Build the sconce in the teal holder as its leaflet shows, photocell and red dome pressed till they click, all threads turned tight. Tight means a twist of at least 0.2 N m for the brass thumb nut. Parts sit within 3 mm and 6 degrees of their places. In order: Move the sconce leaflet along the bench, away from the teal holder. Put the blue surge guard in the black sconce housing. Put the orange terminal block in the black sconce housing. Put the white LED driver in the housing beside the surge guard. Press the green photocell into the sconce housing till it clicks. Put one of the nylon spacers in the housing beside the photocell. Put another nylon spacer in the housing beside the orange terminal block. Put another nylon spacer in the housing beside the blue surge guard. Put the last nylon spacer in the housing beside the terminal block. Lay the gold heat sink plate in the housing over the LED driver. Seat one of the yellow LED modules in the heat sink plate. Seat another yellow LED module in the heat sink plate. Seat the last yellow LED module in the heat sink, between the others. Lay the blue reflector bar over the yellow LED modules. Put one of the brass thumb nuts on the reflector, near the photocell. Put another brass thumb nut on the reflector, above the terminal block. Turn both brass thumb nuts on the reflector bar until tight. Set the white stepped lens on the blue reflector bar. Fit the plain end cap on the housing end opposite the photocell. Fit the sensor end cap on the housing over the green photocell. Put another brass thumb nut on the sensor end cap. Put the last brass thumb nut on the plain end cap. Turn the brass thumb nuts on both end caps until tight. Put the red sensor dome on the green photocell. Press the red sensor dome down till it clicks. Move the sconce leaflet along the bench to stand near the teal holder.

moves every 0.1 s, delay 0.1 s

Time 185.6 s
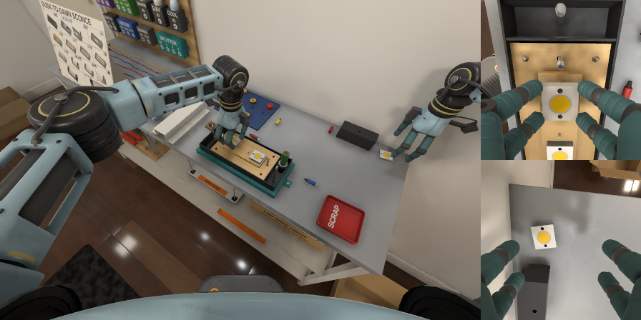C555 R622620341500600500457500410078t519453631i519547631m481547631r481454631e616550265 L491624350500600499557501582032t518523631i519475631m481475631r481524631e435560300 E500555

R503533505
R501522501
hold
R499502498
hold
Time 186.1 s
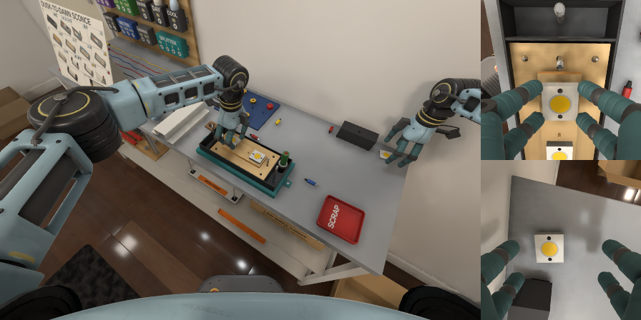C555 R623631343499600500463500407078t519453631i519547631m481547631r481453632e613554270 L491624350500600499557501582032t518523631i519475631m481475631r481524631e435560299 E500555

hold
hold
R498505499500500499500
R498511499
R498517499
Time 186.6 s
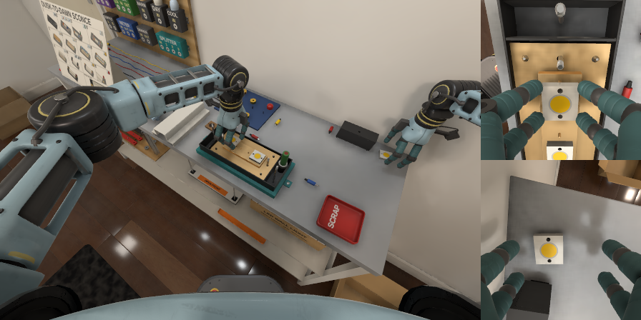C555 R623633343500600500463500407078t519453631i519547631m481547631r481453632e613554270 L491624350500600499557501582032t518523631i519475631m481475631r481524631e435560300 E500555

R499518499
R499516498
R499512499500500500500
R499507498
hold
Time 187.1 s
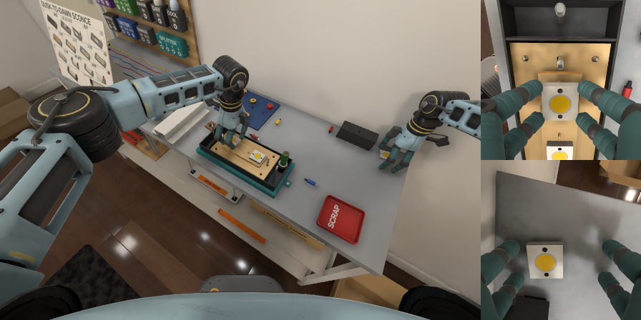C555 R623640343500600500463500407078t519453631i519547631m481547631r481453632e612557272 L491624350500600499557501582032t518523631i519475631m481475631r481524631e435560300 E500555

hold
hold
R499499499t500505500i500494500m500495500r500505500
Rt500511500i500488500m500489500r500511500
Rt500511500i500488500m500489500
Rt500511500i500488500m500489500r500511500
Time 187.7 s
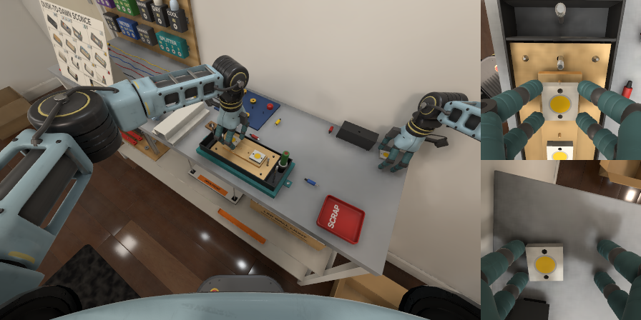C555 R623641343500600500463500407064t519460631i519540631m481541631r481459632e611557272 L491624350500600499557501582032t518523631i519475631m481475631r481524631e435560300 E500555

Rt500503500i500498500
Rt500504499i500494499m500494499r500506499
Rt500505500i500495500m500496500r500504500
Rt500503499m500496499r500504499
Rt500506499i500492499m500492499r500509499
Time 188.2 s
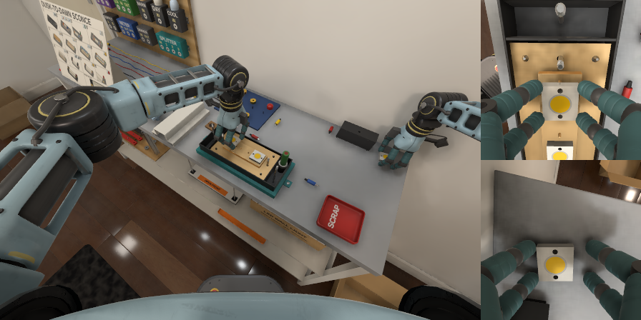C555 R623641343500600500463500407045t519470631i519530631m481531631r481469631e611557272 L491624350500600499557501582032t518523631i519475631m481475631r481524631e435560300 E500555

Rt500502500i500498500m500497500r500503500
Rt500505500i500493499m500493499r500507499
hold
Rt500502500i500497500m500497500r500503500
R499500499t500501500i500499500m500499500
R499502500r500501500
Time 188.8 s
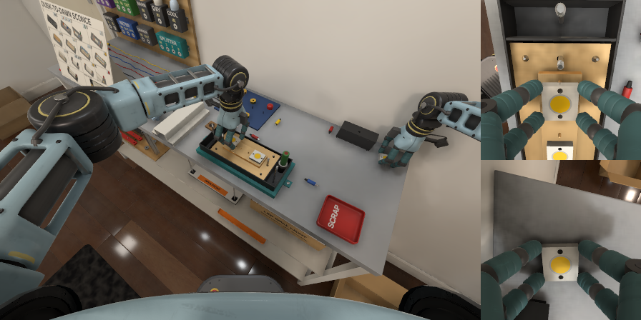C555 R623640343500600500463500407034t519474631i519524631m481525630r481475631e611557272 L491624350500600499557501582032t518523631i519475631m481475631r481524631e435560300 E500555

R499503500i500500501m500499500
Rm500500501r500499500
Rt500500501r500499500 L499500499
Ri500501500
hold
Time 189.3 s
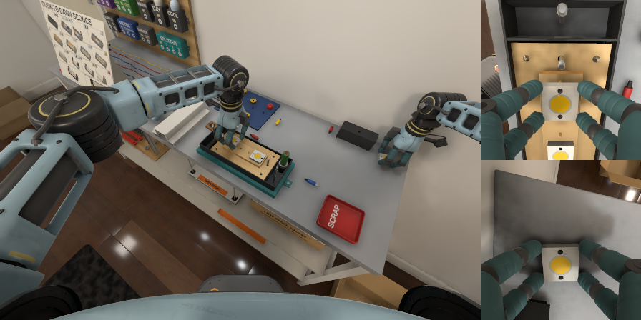C555 R623641344500600500463500407034t519475631i519525631m481525631r481474631e611558273 L492624350500600499557501582032t518523631i519475631m481475631r481524631e435560300 E500555

hold
Rt500502499i500495499m500495499r500505499
Rt500504498i500493498m500493498r500506498
Rt500506498i500492498m500492498r500508498
Rt500505499r500507499
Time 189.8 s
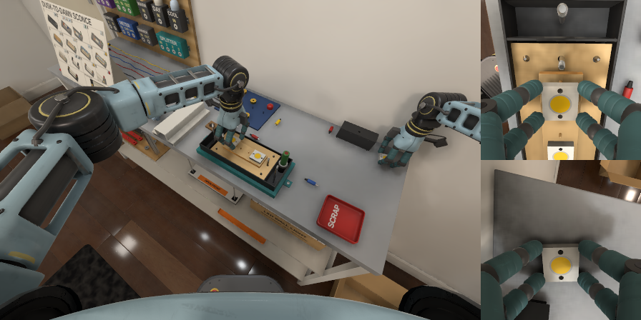C555 R623641344500600500463500407032t519476630i519524631m481525631r481476630e611558273 L492624350500600499557501582032t518523631i519475631m481475631r481524631e435560300 E500555

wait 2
L499501500
L500503500500500499500
L500504500
L500505499
L499505499
L499506499
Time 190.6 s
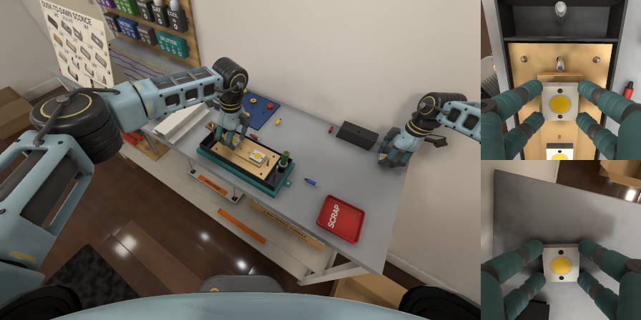C555 R623641344500600500463500407032t519476630i519524631m481525631r481476630e611558273 L492625351500600499556500583032t518523631i519475631m481475631r481524631e435561300 E500555

L499506500
L500506500
L500504499
L499502499
L499501499
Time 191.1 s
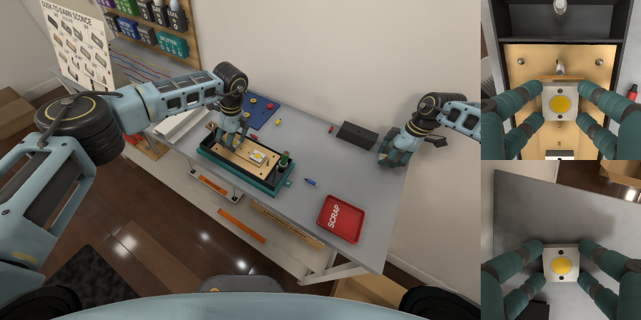C555 R623641344500600500463500407032t519476630i519524631m481525631r481476630e611558273 L492628351500600499557500582032t518523631i519475631m481475631r481524631e436562300 E500555

hold
hold
R499490499 Lt500498499i500504499m500504499r500496499
R497476499 Lt500499500i500499500m500499500r500500501
R492459499m500492498r500506499e506480493 Lt500502500i500498500m500498500r500502500e502502500
R484450499500501500500 L499498499t500505500i500496500m500496500r500505500
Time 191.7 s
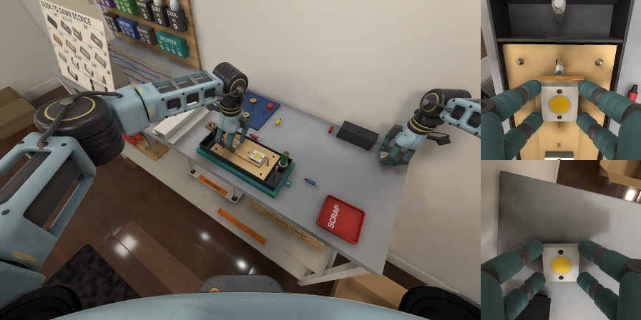C555 R623637343500600500463500407032t519476631i519524631m481524631r481476631e612557272 L491628350500600499557501582034t518523631i519474631m481474631r481524631e435562299 E500555

R468449499500502500500 L498489498t500512500i500490500m500490500r500511500
R451453499499503500500 L497478498t500511500r500510500
R436463498499503500500 L492466494t500507500i500494500m500494500
R426473498499504500500 L484461489
R420481498499504500500 L469464479500502500500e459479495
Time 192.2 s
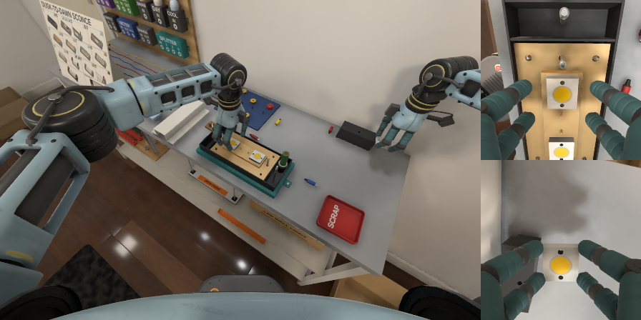C555 R606618344501600500460501408032t519476631i519524631m481524630r481476631e614548268 L490621350500600500556500583055t518536631i519465631m481465631r481534631e433560299 E500555

R418484499500504500500e483488521 L456471469500503500500e444483488
R418485499499504501500 L445479462500504500500
R418485499500504501500 L442483459499503500500
R419485498500504501500 L444487460499503500500
R419486498500504501500 L450489464499503500500
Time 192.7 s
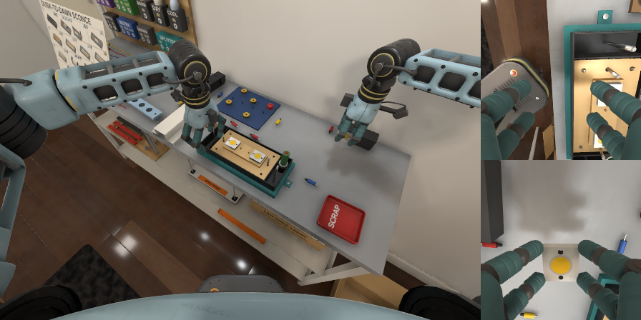C555 R572611344501600500455500411032t519476631i519524631m481524630r481476631e608543276 L471610336501600501560498580055t518536631i519464631m481465631r481535631e410552294 E500555

R420486499500504501500 L458491469
R419486499500504501500e457490531 L466492475498502501500
R419486499500504501500e452490530 L478495484
R419486498500504501500e448489527
R420487499500504501500
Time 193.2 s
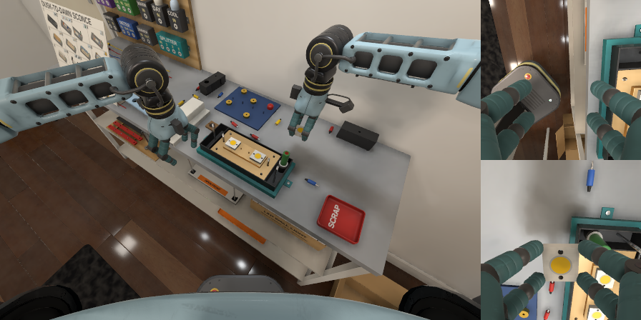C555 R538606344501600500449500414032t519476631i519524631m481524630r481476631e593539288 L457607326501600501562499578055t518536631i519464631m481465631r481535631e393551283 E500555

R421489499500504501500
R425503499500504501500 L500500499500500500500
R432519498500504501500
R451539498
R471550498
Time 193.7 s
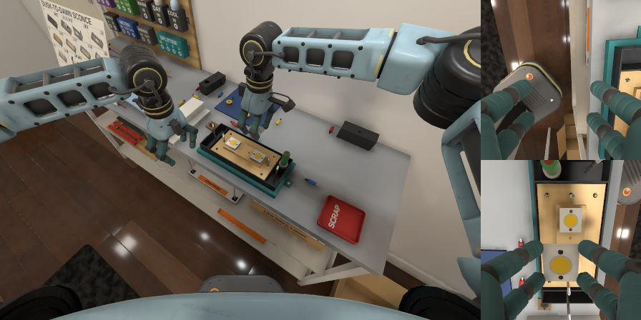C555 R506606344501600498444499417032t519476631i519524631m481524630r481476631e568538297 L456607326501600500562500578055t518536631i519464631m481465631r481535631e393551282 E500555

R489551499
R497543499i500494499r500507498
R501528499 L501499498
hold
hold
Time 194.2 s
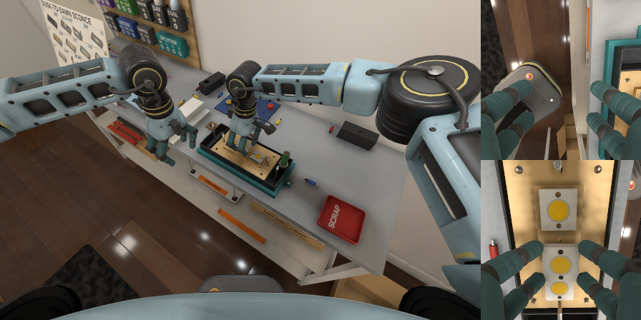C555 R501624343500600499444499417032t519476631i519524631m481524630r481476631e560548300 L456607325501600500562500578055t518536631i519464631m481465631r481535631e393551282 E500555

R502500499501500500500
hold
hold
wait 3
R502500499 L501499499
hold
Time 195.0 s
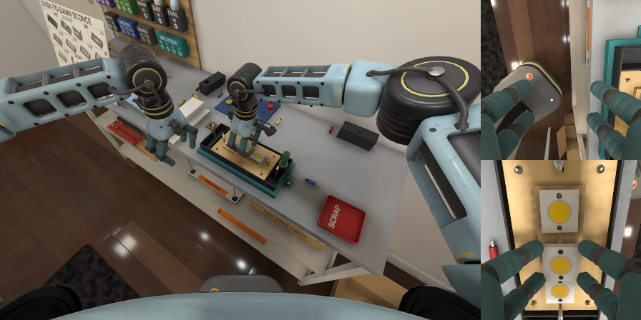C555 R501625343500600499444500417032t519476631i519524631m481524630r481476631e561548300 L456607325501600500562500578055t518536631i519464631m481465631r481535631e393551282 E500555

hold
L501500499
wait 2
R500501499501500500500
R501503498502500499500 L501499499
R501505498503500499500
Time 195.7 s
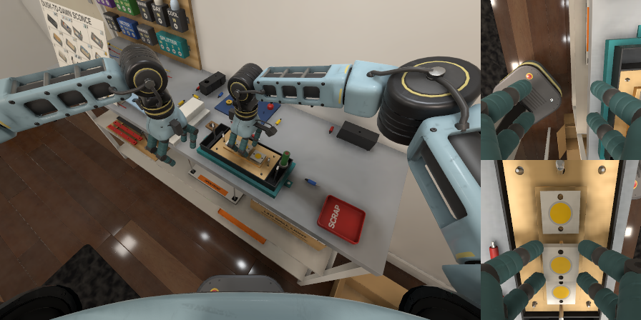C555 R502625343501600500444500417032t519476631i519524631m481524630r481476631e561548300 L457607326501600500562500578055t518536631i519464631m481465631r481535631e393551282 E500555

R501506498
R501506498
R500506499
R500505499
hold
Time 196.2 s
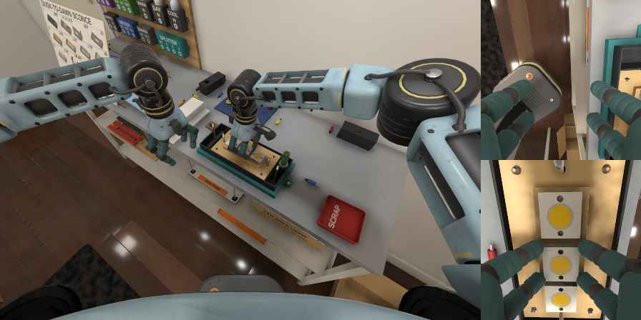C555 R502628343501600502444503417032t519476631i519524631m481524630r481476631e561549300 L457607326501600500562500578055t518536631i519464631m481465631r481535631e393551282 E500555

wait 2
Rt500502499i500497499m500496499r500504499
Rt500499500i500499500m500499500r500500501 L500499500500501501500
Rt500498500i500502500m500502500r500498500
R501499499t500496500i500504500m500504500r500496500
R501490499t500494500i500507500m500507500r500494499
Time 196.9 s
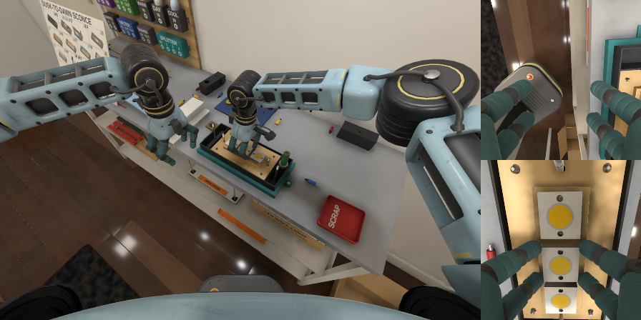C555 R502628343501600502444503417035t519474631i519525631m481525630r481474631e561549300 L457606326500600500563500578055t518536631i519464631m481465631r481535631e393551283 E500555

R502478499i500508500m500507500r500495500
R508466497500501500500i500505500m500504500
R519460494500502500500i500502500 L500499498
R537466489501504501500
R554474485501505502500
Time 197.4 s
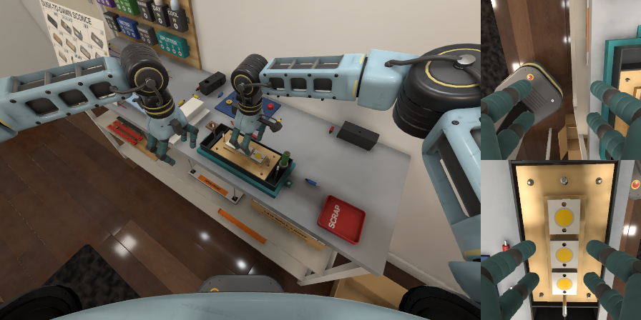C555 R505617342501600503443503418047t519469631i519532631m481531630r481469631e565544299 L457606326500600500563500578055t518536631i519464631m481465631r481535631e394551282 E500555

R567483482501507502500e565484477
R573487480500507502500m500500501e566488471
R575489479500507502500e564492465
R574490479500507502500
R574490479500508502500
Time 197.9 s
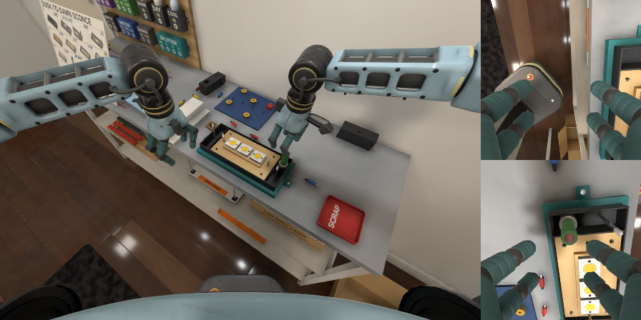C555 R533610335498600505435503424047t519469631i519532631m481532631r481469631e591537289 L456606326500600500563500578055t518536631i519464631m481465631r481535631e393551282 E500555

R574490479500508502500
R574490479500508502500
R572491479500507502500
R567492480500507502500
R560493482500506501500
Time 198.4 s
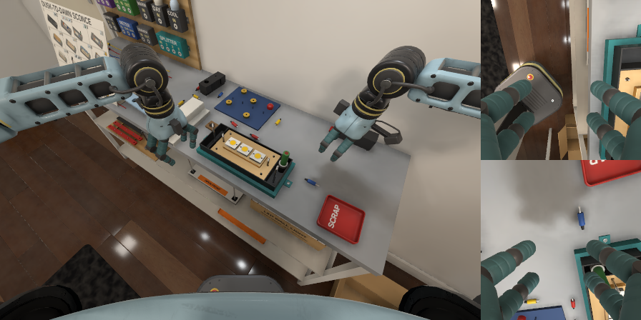C555 R564606327494600507427501432047t519469631i519532631m481532631r481469631e614540267 L456606326500600500563500578055t518536631i519464631m481465631r481535631e393551283 E500555

R548499486500505500500
R535504489500503500500
R521506494
hold
R502501498500501499500
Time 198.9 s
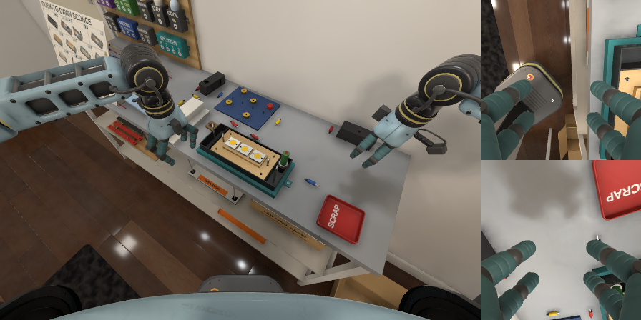C555 R581606323493599508423500436047t519469631i519532631m481532631r481469631e622547252 L456606326500600500563500578055t518536631i519464631m481465631r481535631e393551283 E500555

hold
hold
R500499499
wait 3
R499499499 L498500499
hold
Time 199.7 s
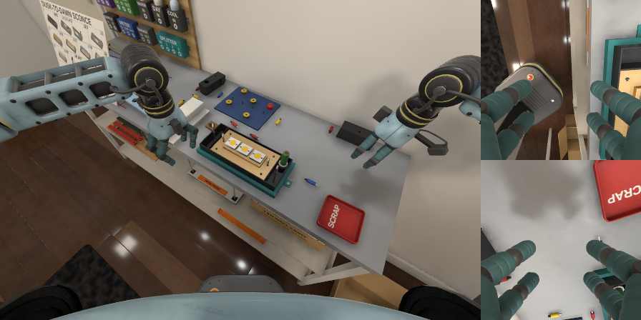C555 R581606323493599508423500436047t519469631i519532631m481532631r481469631e622547251 L456606326500600500563500578055t518536631i519464631m481465631r481535631e393551283 E500555

hold
hold
hold
B503504500
B508511500
B514520500
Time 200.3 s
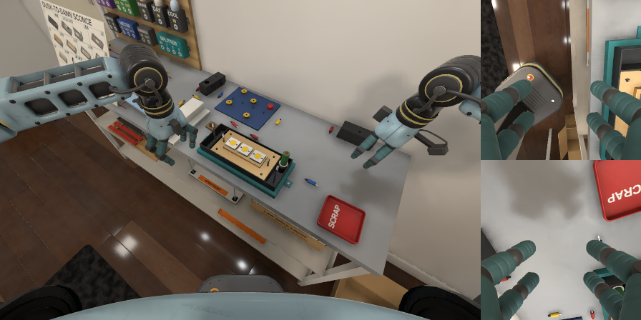C555 R581606323493599508423500436047t519469631i519532631m481532631r481469631e622547252 L456606326499600500563500578055t518536631i519464631m481465631r481535631e392551283 E500555

B520528501
B525535501
B530542501
B534547501
B537552501
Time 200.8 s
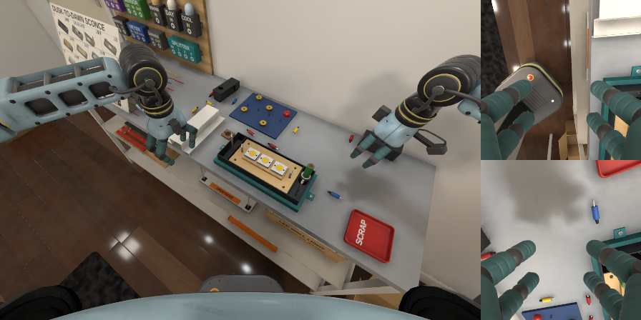C555 R581606323493599508423500436047t519469631i519532631m481532631r481469631e624547250 L456606326500600500563500578055t518536631i519464631m481465631r481535631e395551281 E500555

B539555501
B541557501
B541558502
B541558502
B540557501
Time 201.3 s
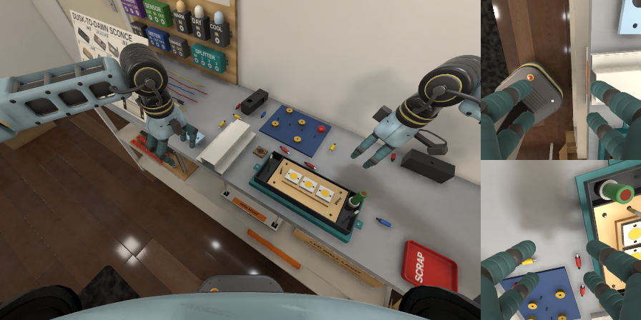C555 R581606323493599508423500436047t519469631i519532631m481532631r481469631e625547249 L456606326500600500563500578055t518536631i519464631m481465631r481535631e396551280 E500555

B539554501
B536550501
B532544501
B527538501
B522531501
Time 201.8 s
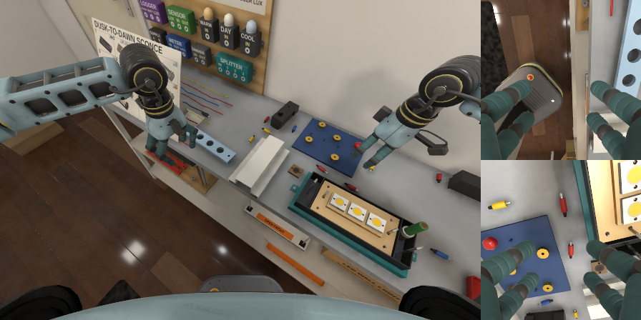C555 R582606322494599508423500436047t519469631i519532631m481532631r481469631e625547249 L456607326500600500563500578055t518536631i519464631m481465631r481535631e396551280 E500555

B517524500
B511516500
B505508500
hold
hold
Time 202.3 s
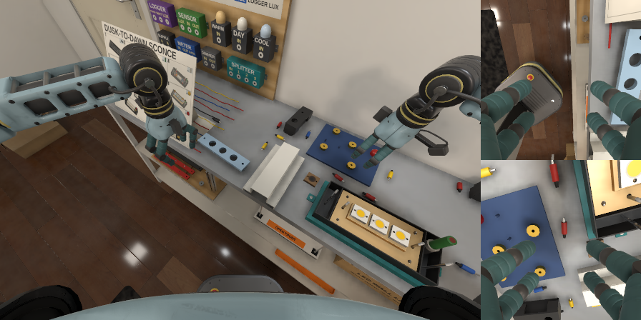C555 R582606322494599508423500436047t519469631i519532631m481532631r481469631e623547250 L456607326500600500563500578055t518536631i519464631m481465631r481535631e394551282 E500555

hold
hold
hold
hold
hold
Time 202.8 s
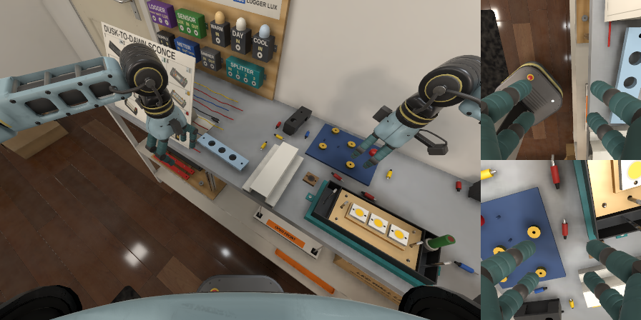C555 R581606323493599508423500436047t519469631i519532631m481532631r481469631e622547251 L456606326500600500563500578055t518536631i519464631m481465631r481535631e393551283 E500555

hold
hold
hold
R503499512t500503501i500497501m500496500r500503500 L511498509
R508498526t500504501i500495501m500495500r500505500 L524497520
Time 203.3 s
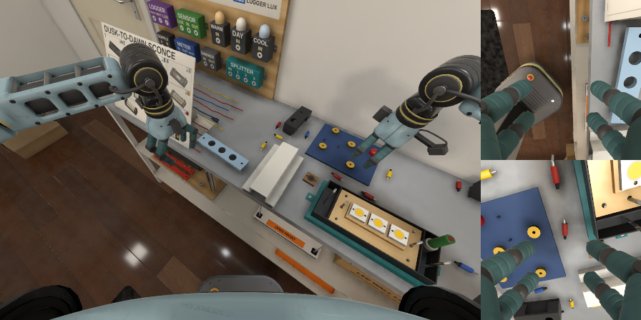C555 R581606323493599508423500436047t519469631i519532631m481531631r481469631e622547251 L456606326500600500563500578055t518536631i519464631m481465631r481535631e393551283 E500555

R513497541t500505500m500495500 L539496533
R517498551t500501500i500498500m500498500r500502500 L547497541
R519498559t500505499i500493498m500492498r500507499 L551506544
R520502562t500501500i500499500m500499500r500501500 L550519542
R519514559t500504499i500494499m500494499r500505499 L539536532
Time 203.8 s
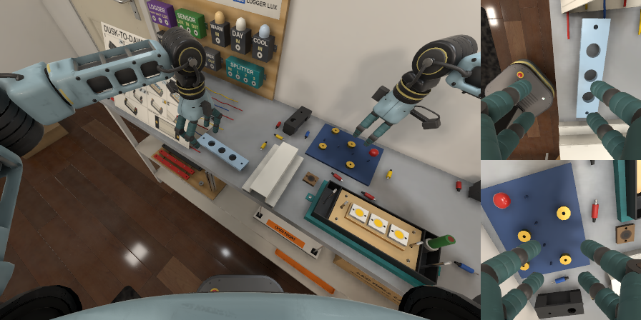C555 R588606342493600507423499436035t519475631i519525631m481524631r481476631e617544263 L473607341499600499563502578055t518536631i519464631m481465631r481535631e410551294 E500555

R516528551t500499500i500501500m500502500r500498500 L525546520
R511540536i500501500m500502500 L512548509
R505545521e479518525 L504542503
R502542508 L501527500
R501535502 L499513499
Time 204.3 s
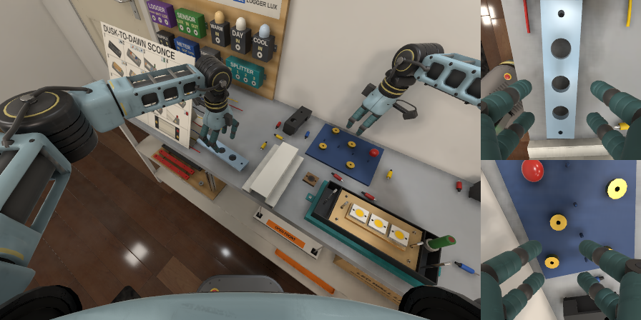C555 R593620360493600507423499436035t519474631i519525631m481525631r481475631e605548280 L482624348499600499563501578055t518536631i519464631m481465631r481535631e425559298 E500555

R500522499
hold
R499503499
hold
hold
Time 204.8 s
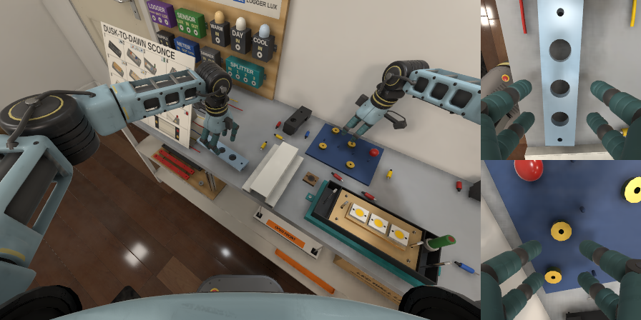C555 R594627360493599508423500436035t519474631i519525631m481525631r481474631e603552282 L482626349500600500563500578055t518536631i519464631m481465631r481535631e425560298 E500555

hold
hold
hold
R498498498
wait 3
R498507499500499500500
R499514499
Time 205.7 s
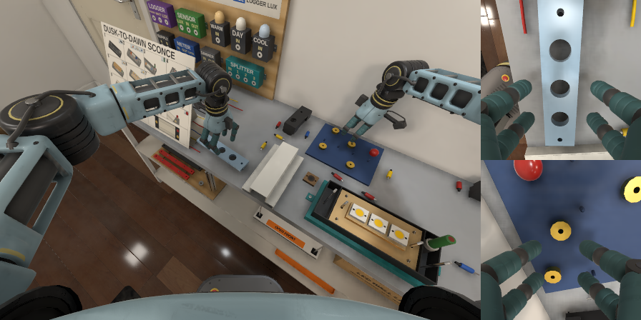C555 R593627360493599508423500436035t519474631i519525631m481525631r481474631e603551282 L482626349500600500563500578055t518536631i519464631m481465631r481535631e425560298 E500555

R499520498
R500521499
R499520498
R499516499
R499510498
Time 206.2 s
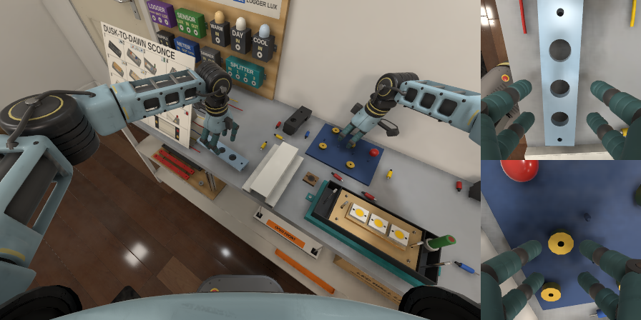C555 R593636360493599508423500436035t519474631i519525631m481525631r481474631e602555283 L482626349500600500563500578055t518536631i519464631m481465631r481535631e425560298 E500555

hold
hold
hold
R499499499t500505500i500495500m500495500r500505500
Rt500511500i500489500m500489500r500511500
Rt500508500i500492500m500492500r500508500
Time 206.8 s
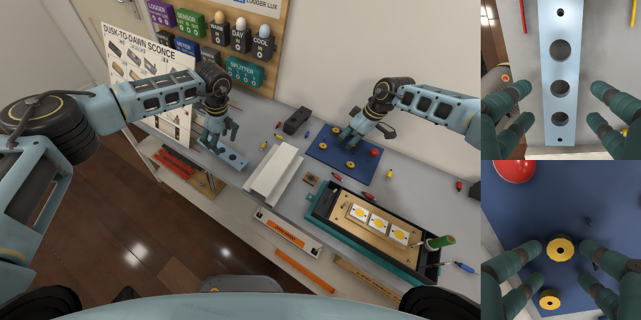C555 R593638360493599508423500436033t519475631i519525631m481525631r481475631e601556283 L482626349500600500563500578055t518536631i519464631m481465631r481535631e425560298 E500555

Rt500504499i500493498m500494498r500506498
Rt500506497i500488495m500490496r500509496
Rt500509496i500484494m500487495r500513495
Ri500486495m500490496r500510496
Rt500510497i500485495m500493498r500507498
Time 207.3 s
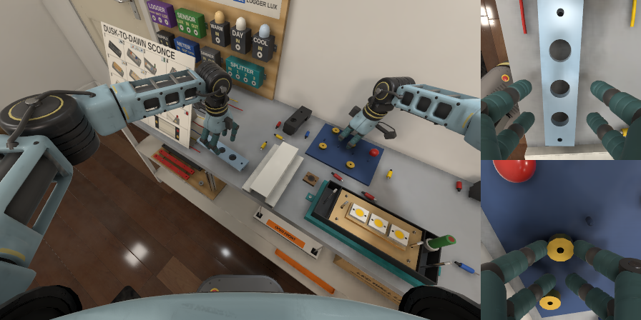C555 R593638360493599508423500436020t519482630i519518630m481510628r481489628e601557283 L482626349500600500563500578055t518536631i519464631m481465631r481535631e425560298 E500555

hold
hold
Ri500484495 L499507498
L499514498500499499500
L499520498
L499521499
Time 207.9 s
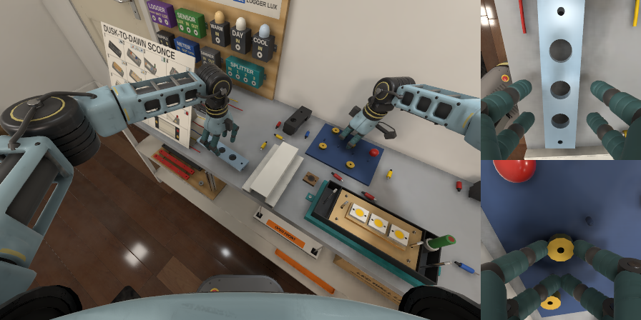C555 R593638360493599508423500436020t519482630i519518631m481506627r481493627e601557283 L482628348500600500563500578055t518536631i519464631m481465631r481535631e425561298 E500555

L499520499
L499517499
L499511498
hold
hold
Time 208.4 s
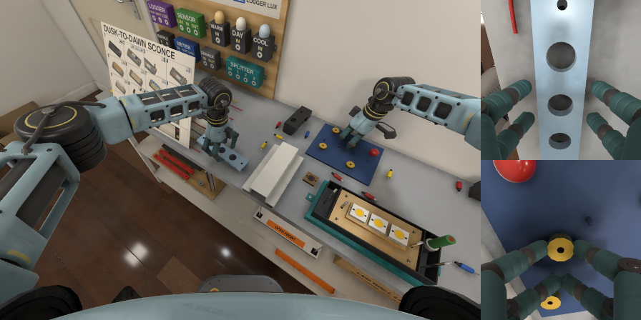C555 R593638360493599508423500436020t519482630i519518631m481506627r481493627e601556283 L482636348500600500562500578055t518536631i519464631m481465631r481535631e426565298 E500555

hold
Lt500494500i500506500m500506500r500494500
Lt500499500i500502500m500502500r500498500
Lt500494500i500509499m500509499r500491499
Lt500495500i500505500m500505500r500495500
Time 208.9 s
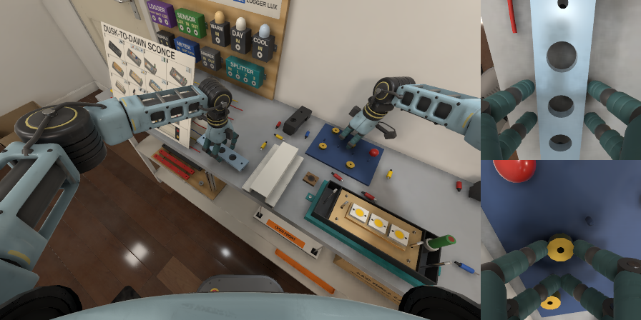C555 R593638360493599508423500436020t519482630i519518631m481506627r481493627e601557283 L482637348500600500562500578049t518533631i519467631m481467631r481532631e426565298 E500555

Li500505500m500505500r500495500
Lt500499500i500502500m500502500r500498500
Lt500494499i500510498m500510498r500490498
L499500499t500489497i500518495m500518495r500482495
Lt500487497i500521494m500521494r500479494
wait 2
R498488498500499500500 L499490499
R496478496500496500500 L499479498
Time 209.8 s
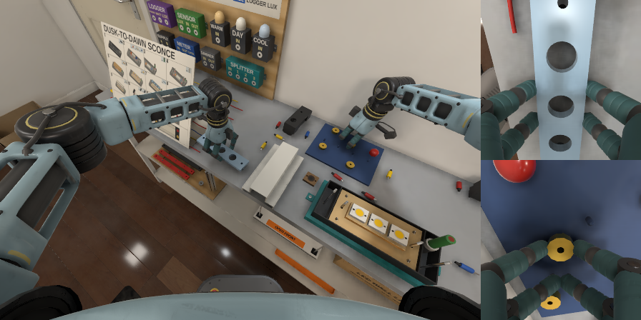C555 R593638360493599508423500436020t519482630i519518631m481506627r481493627e601557283 L482637348500600500562500578040t518529631i519472631m481472631r481528631e426565298 E500555

R487469489500484500500 L500465496500498499500
R477468480500471500500 L500457492500496500500
R467472472500459500500 L502451482500490500500
R462476467500452500500 L502449471500484500500
R459479464499448500500e509488489 L489456460499477500500
